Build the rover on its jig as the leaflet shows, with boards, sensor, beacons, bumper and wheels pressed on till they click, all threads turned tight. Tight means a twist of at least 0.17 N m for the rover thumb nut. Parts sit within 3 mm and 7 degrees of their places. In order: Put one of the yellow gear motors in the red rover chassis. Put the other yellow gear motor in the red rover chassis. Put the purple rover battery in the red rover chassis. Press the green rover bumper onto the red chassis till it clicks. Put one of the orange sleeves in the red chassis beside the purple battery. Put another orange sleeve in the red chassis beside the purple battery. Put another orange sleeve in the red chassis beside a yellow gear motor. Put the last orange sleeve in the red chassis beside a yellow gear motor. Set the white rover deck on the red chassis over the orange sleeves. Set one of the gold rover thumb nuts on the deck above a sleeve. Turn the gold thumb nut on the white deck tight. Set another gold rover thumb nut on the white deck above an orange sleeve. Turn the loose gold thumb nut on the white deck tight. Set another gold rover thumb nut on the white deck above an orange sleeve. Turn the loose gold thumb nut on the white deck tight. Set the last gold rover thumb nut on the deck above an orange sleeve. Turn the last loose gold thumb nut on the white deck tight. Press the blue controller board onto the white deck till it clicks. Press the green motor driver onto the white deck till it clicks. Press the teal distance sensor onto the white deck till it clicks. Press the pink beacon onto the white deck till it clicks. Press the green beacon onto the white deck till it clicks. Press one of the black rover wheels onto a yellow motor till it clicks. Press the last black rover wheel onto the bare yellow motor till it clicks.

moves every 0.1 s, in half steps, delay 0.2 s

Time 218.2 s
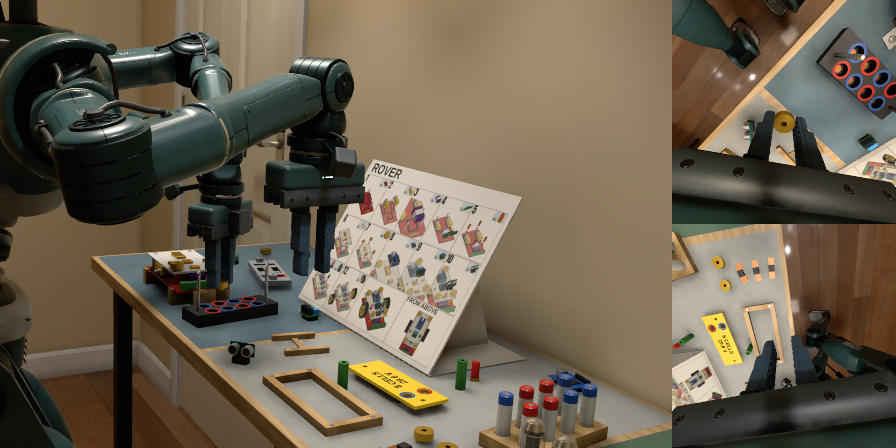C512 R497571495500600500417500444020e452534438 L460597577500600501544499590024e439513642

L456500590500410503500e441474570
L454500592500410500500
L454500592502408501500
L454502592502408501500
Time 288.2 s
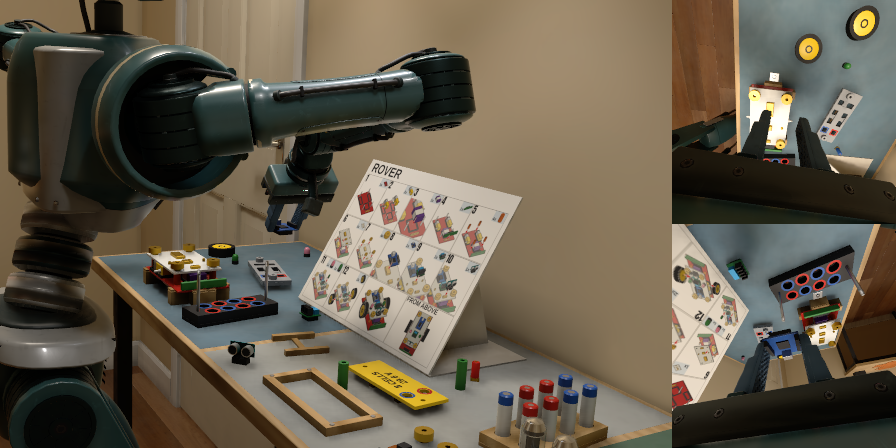C512 R480581607472579554411500454037e532517514 L429572669500600500592500540031e355513659

R481514523
hold
hold
hold
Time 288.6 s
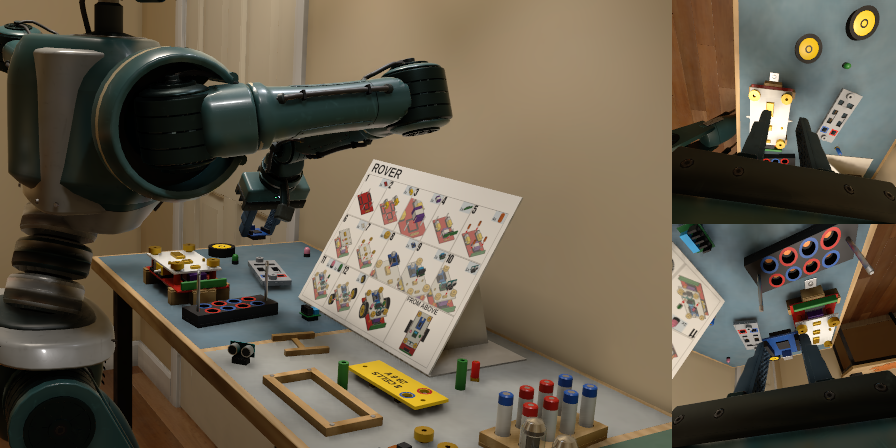C512 R470586617470579553412499452037e528520529 L429572669500600500592500540031e355514659

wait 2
B500501500
B499505500
B497510500
B495516500
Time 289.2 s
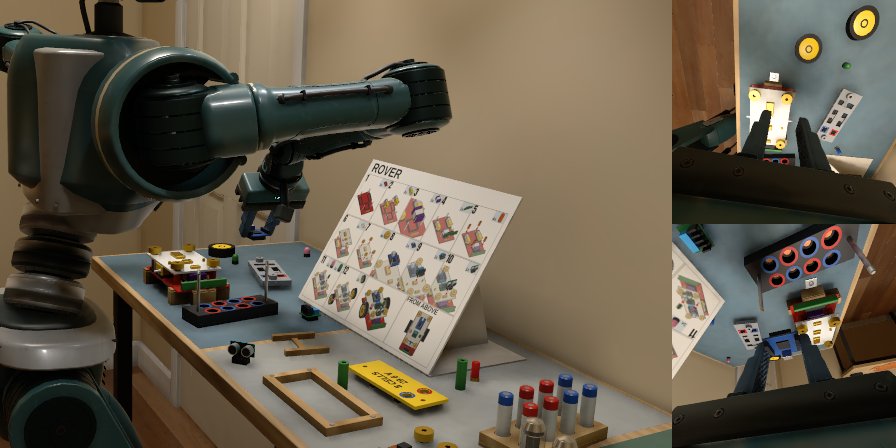C512 R470586617471579554412500452037e528520529 L429572669500600500592500540031e355514659

B494521500
B493525500
B491529500
B490532499
